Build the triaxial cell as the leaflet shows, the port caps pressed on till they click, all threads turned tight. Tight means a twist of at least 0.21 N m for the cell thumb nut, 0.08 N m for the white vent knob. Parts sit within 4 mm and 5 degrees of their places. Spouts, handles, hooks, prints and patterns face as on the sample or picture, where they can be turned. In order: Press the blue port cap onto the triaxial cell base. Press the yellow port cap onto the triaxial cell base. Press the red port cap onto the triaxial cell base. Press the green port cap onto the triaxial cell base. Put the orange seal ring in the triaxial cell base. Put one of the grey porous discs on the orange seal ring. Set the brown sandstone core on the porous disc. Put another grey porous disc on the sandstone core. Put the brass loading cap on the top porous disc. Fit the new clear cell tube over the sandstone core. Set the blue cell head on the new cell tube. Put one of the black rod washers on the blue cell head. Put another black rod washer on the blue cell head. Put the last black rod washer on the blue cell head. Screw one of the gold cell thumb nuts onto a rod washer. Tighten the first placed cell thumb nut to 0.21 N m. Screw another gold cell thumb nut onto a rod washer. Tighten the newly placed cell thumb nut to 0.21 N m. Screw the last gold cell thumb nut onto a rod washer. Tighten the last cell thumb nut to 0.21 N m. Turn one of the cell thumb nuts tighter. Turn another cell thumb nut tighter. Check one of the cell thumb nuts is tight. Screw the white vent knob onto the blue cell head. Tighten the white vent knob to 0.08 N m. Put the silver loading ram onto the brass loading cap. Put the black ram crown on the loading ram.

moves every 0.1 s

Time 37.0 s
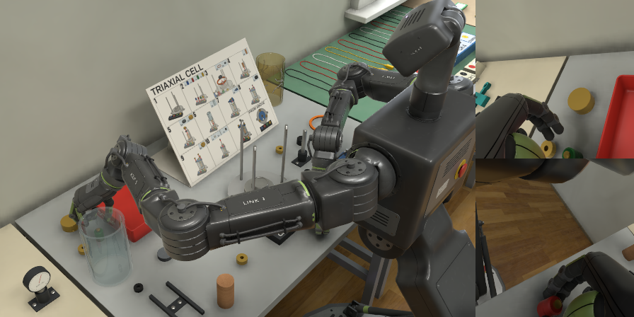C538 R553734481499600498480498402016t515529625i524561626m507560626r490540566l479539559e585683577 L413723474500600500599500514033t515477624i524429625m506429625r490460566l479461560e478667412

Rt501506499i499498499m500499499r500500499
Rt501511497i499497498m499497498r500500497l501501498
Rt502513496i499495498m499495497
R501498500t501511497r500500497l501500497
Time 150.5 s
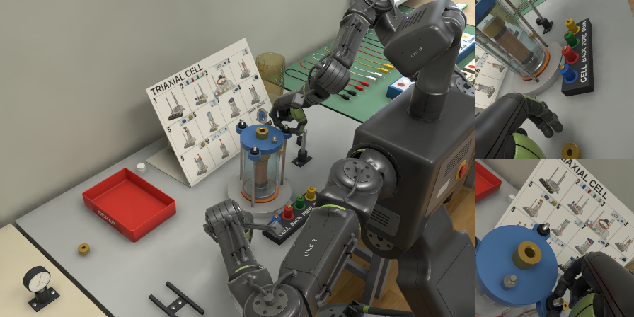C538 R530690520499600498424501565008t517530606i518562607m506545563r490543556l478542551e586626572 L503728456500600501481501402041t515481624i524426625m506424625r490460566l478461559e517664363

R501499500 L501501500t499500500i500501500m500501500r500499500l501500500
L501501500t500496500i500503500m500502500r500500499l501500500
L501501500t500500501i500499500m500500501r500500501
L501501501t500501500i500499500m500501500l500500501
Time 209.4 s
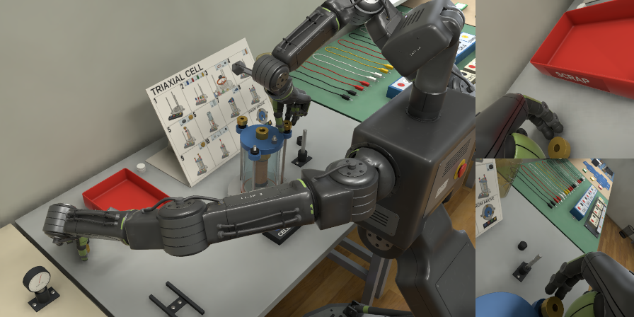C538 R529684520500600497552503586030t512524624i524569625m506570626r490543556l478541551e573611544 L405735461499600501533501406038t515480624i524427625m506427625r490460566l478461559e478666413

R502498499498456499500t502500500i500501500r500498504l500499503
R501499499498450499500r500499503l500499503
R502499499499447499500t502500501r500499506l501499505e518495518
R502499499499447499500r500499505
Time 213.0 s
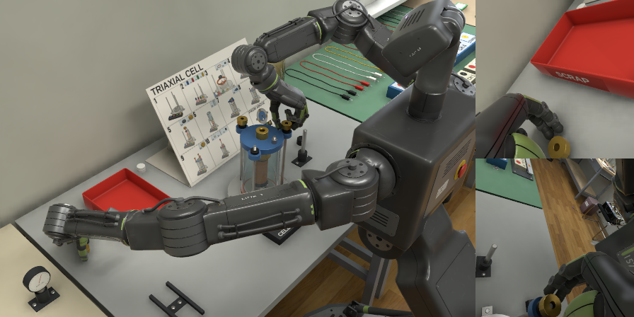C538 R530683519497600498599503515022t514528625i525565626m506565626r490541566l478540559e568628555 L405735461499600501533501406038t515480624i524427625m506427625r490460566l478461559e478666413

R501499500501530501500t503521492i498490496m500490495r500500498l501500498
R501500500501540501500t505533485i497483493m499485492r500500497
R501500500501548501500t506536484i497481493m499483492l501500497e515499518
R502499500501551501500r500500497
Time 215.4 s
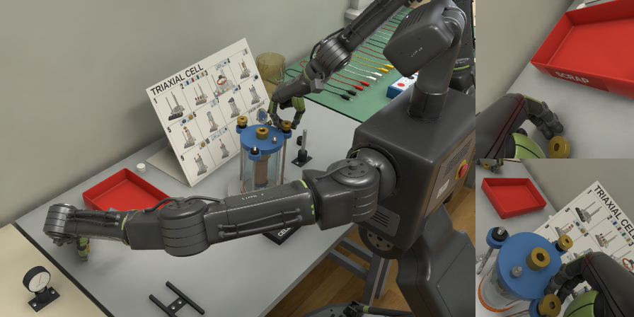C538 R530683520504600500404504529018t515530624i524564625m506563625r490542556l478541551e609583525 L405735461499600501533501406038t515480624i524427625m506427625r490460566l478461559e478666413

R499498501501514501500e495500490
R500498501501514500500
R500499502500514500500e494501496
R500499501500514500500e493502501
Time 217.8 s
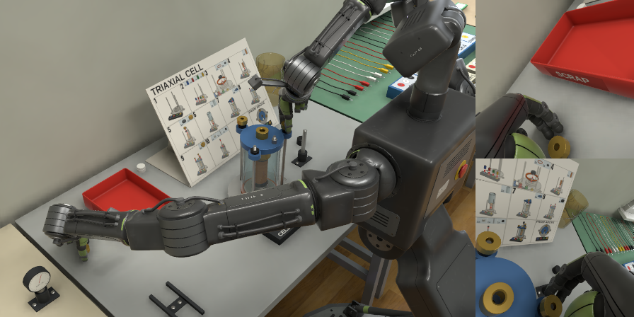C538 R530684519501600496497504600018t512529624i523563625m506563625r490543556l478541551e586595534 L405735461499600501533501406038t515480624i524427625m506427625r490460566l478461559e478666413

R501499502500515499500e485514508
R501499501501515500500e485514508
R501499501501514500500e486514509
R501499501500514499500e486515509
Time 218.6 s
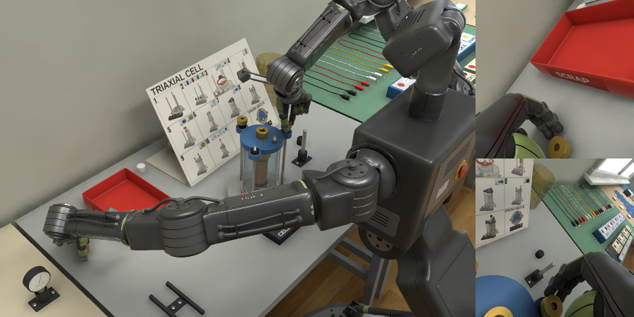C538 R529684519499600497532503595018t510530624i524563625m506564625r490543556l478541551e577605540 L405735461499600501533501406038t515480624i524427625m506427625r490460566l478461559e478666413

R501499502499505499500e494508504
R501499501500505500500
R501499501500505500500t513537483m500485493e494507503
R501499501500505499500e494508504
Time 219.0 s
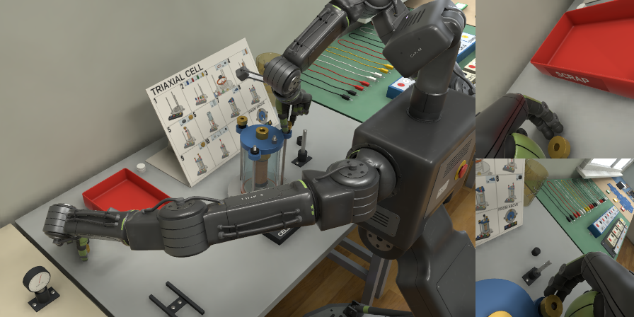C538 R529684519499600497538503592018t510530624i524563625m506564625r490543556l478541551e576607542 L405735461499600501533501406038t515480624i524427625m506427625r490460566l478461559e478666413

R501499502499505499500
R501499501500505500500t514537483i497483494e495507503
R501499501500505500500e494508503
R501499502499505499500e494507503
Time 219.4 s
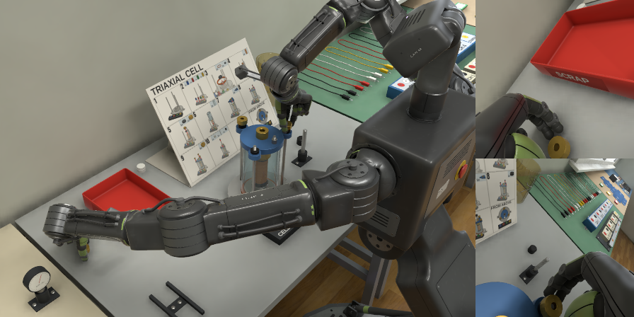C538 R530684519499600497544503590018t511530624i524563625m507564625r490543556l478541551e575609543 L405735461499600501533501406038t515480624i524427625m506427625r490460566l478461559e478666413

R500499502499505499500
R500500501500505500500t515537482e495507502
R501500501500505500500e495509503
R500499501500505500500e495508503
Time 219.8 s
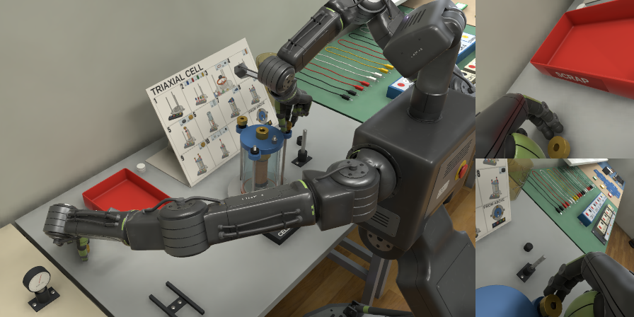C538 R530684519499600497550503586018t513530624i524563625m507564625r490543556l478541551e573611544 L405735461499600501533501406038t515480624i524427625m506427625r490460566l478461559e478666413

R500500502500506500500e495507502
R500500502499506500500
R500499502499506499500e495508502
R500500502500509499500
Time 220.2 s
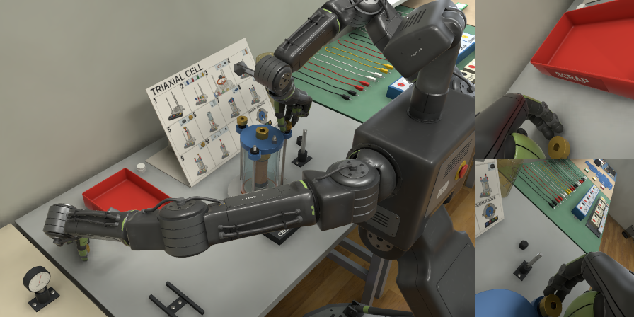C538 R530684519499600497558503582018t513530624i524563625m507564625r490543556l478541551e572613546 L405735461499600501533501406038t515480624i524427625m506427625r490460566l478461559e478666413

R500499502500512500500e497499493
R500499502499511500500t515537482e499493489
R500500502499507500500e499493490
R500499502499505500500e499495491
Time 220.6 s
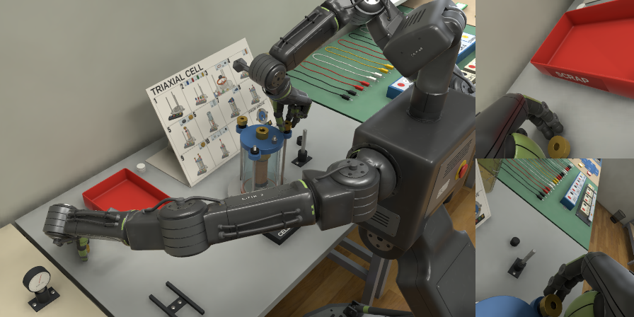C538 R530684519498600497567504574018t513530624i524563625m507564625r490543556l478541551e572611542 L405735461499600501533501406038t515480624i524427625m506427625r490460566l478461559e478666413

R501499501500499500500e498503500
hold
hold
Rt515537482i496481492m498484493
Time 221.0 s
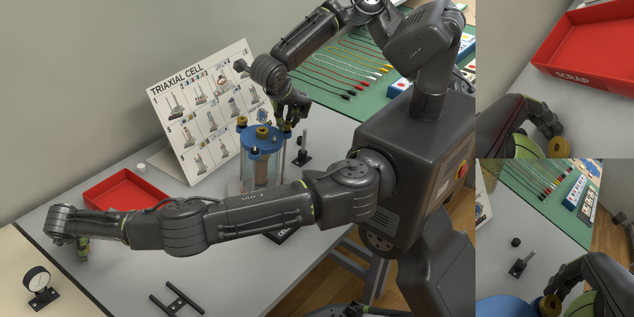C538 R530684519498600498566503575019t514530624i524564625m507564625r490543556l478541551e572611543 L405735461499600501533501406038t515480624i524427625m506427625r490460566l478461559e478666413

hold
R501499501499502500500
R501499501499506500500i497481493m500486494e500495491
R501499501499509499500e501490484
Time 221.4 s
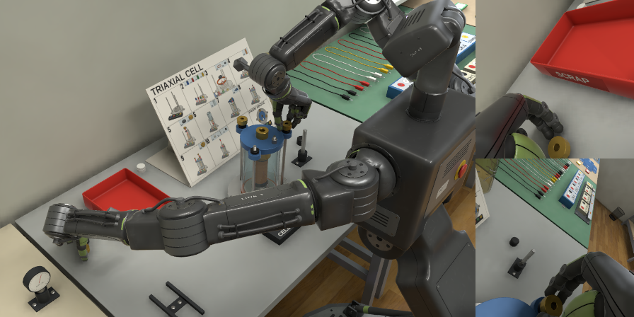C538 R529684519497600498570504572016t524532624i523563625m504562625r490543556l478541551e573610541 L405735461499600501533501406038t515480624i524427625m506427625r490460566l478461559e478666413

R501499500499510499500t507537482m501487494e500491482
R502499498499509500500t491526487i499485494m501486493e500493483
R499498496499509501500t490507498i499486495m501487494e499494483
R498497495499508500500i499486495e498496486
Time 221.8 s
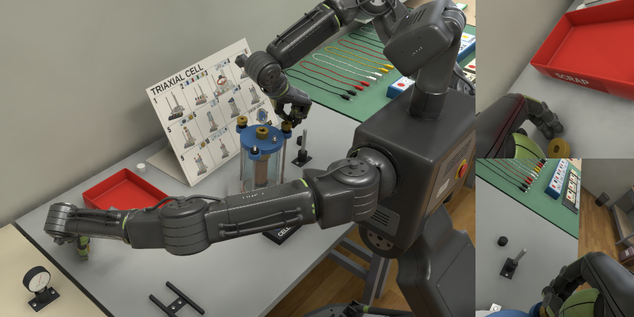C538 R530685521498600499579503561000t530557614i522558624m505558623r490543556l478541551e574606534 L405735461498600501533501406038t515480624i524427625m506427625r490460566l478461559e478666413

Rm500487494e498498492
Rt490508496i499484494m500485493
Rt490508496
Rt491509496
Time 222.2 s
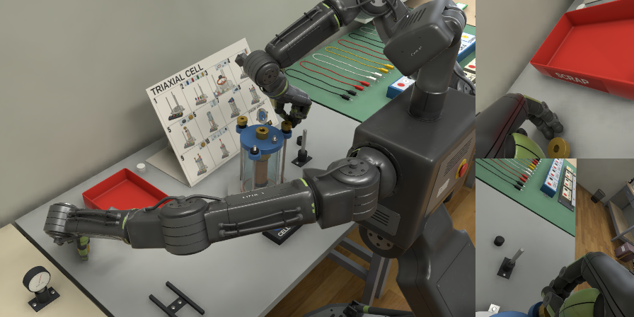C538 R531684521498600499580502559000t530557615i522558624m507558624r490543556l478541551e574605533 L405735461498600501533501406038t515480624i524427625m506427625r490460566l478461559e478666413

R501499499500500500500i499483494
Rt490510495m498485492
Ri498483493m498486493
Rt490512494i497483493m498486493
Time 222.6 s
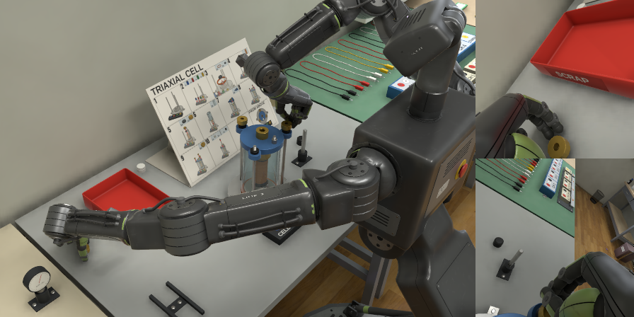C538 R531685521498600500581502559000t530556615i522557625m506555623r490543556l478541551e574604533 L405735461499600501533501406038t515480624i524427625m506427625r490460566l478461559e478666413

hold
Rt492509496i499485494m500488494l500500501
Rt490494503i501495498m501498498r500499503
Rt490471508i502511501m501512501r500499504l501498504
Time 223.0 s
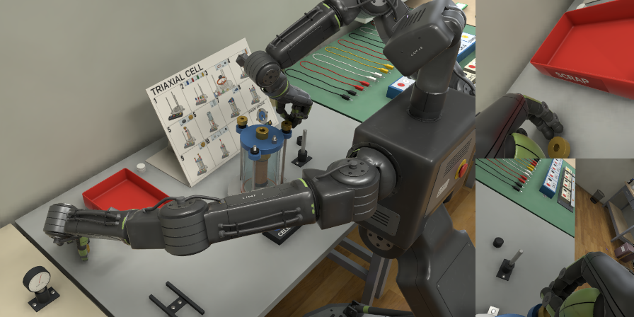C538 R531684521498600500581502559000t530555616i522558625m506556624r490542558l478541552e574604533 L405735461499600501533501406038t515480624i524427625m506427625r490460566l478461559e478666413

Rt490466507i501516501m500515501r500498506l501498507
Rt486462507m501518501r500499504
Rt487461506i501508500m501510501
Rt485462506m500504501r500500502l500500502
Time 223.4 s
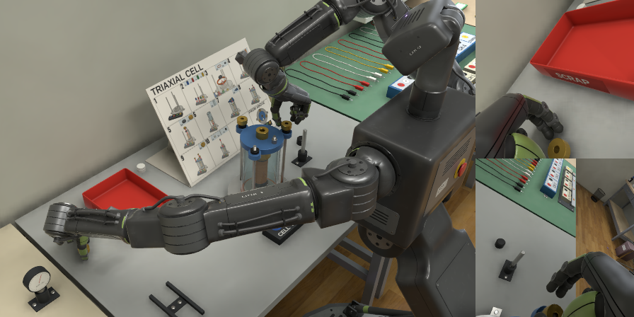C538 R530684521497600499581503559038t519520623i523573626m506574625r490541563l479539558e575604533 L405735461499600501533501406038t515480624i524427625m506427625r490460566l478461559e478666413

Rt484475501r500500502
R501499498t495500501m500499500r500500502
R500499499498500500500t502511501r500500502
R499499499t505514501i500499500
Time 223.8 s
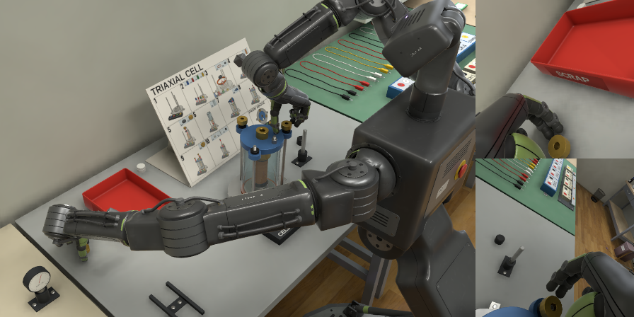C538 R530684520498600498581503559043t513515625i524573626m506573625r490541565l478539559e574605533 L405735461499600501533501406038t515480624i524427625m506427625r490460566l478461559e478666413

hold
R501499498
hold
hold
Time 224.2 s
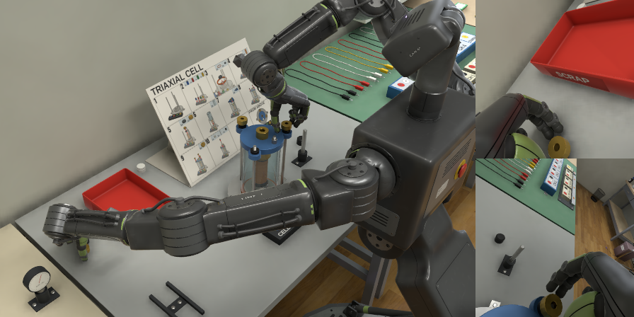C538 R529684519498600498581503559038t515520625i524572626m506573625r490541566l478539559e574605533 L405735461499600501533501406038t515480624i524427625m506427625r490460566l478461559e478666413

hold
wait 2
R501499500500499501500
R501499500500497501500e499502503
R502499501500492500500e498504507
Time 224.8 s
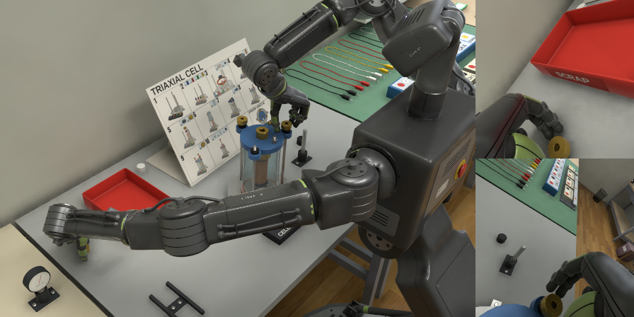C538 R529684519497600498579504561038t515520625i524572626m506573625r490541566l478539559e574605533 L405735461499600501533501406038t515480624i524427625m506427625r490460566l478461559e478666413

R502499501500487499500e498506511
R502499500500479500500e498510518
R502499500500470500500e499515526
R501499501500463499500e498521532
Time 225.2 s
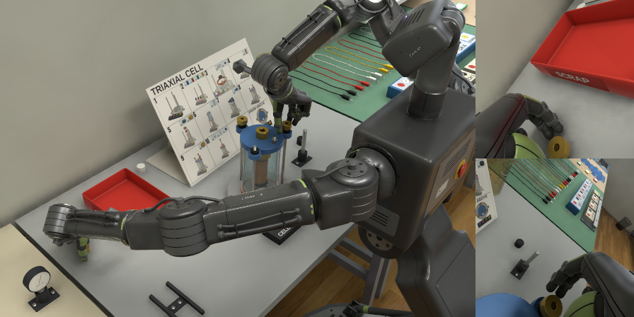C538 R530684519499600497557503582038t515520625i524572626m506573625r490541566l478539559e574609542 L405735461499600501533501406038t515480624i524427625m506427625r490460566l478461559e478666413

R501499501500458499500e499525534
R501499500499456500500
R501498500499457500500e518488511
R502498500500457499500e523482509
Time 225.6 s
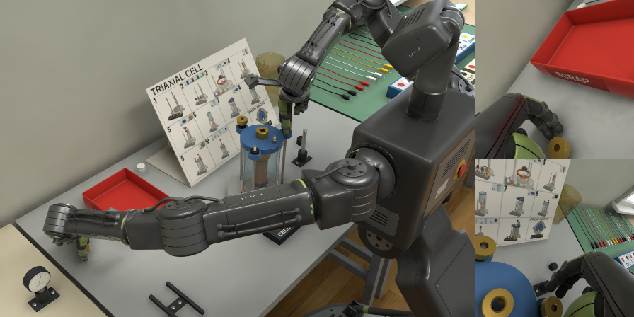C538 R529684520501600496495504600038t515520625i524572626m506573625r490541566l478539559e577613553 L405735461499600501533501406038t515480624i524427625m506427625r490460566l478461559e478666413

R502499499500456499500
R502500500499456499500e519511531
R501499501499456499500
R501499501499456499500
